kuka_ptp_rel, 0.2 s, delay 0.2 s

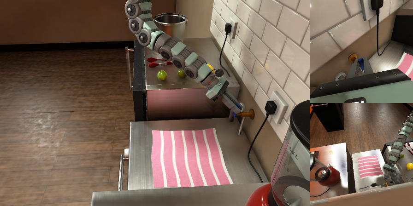R joints 31 -12 6 28 -151 8 -19, 434 -151 879, 79 -24 -57, -33 -94 -6, 17. Torso joints 495. Base. Camera 262 -984 1517, -17 77 -61, 98 21 -1

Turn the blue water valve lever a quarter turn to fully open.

PTP_REL {A1 -0.81, A2 -0.06, A3 -1.36, A4 -0.35, A5 -2.12, A6 -0.96, A7 -2.00}
GRIP(0.0)
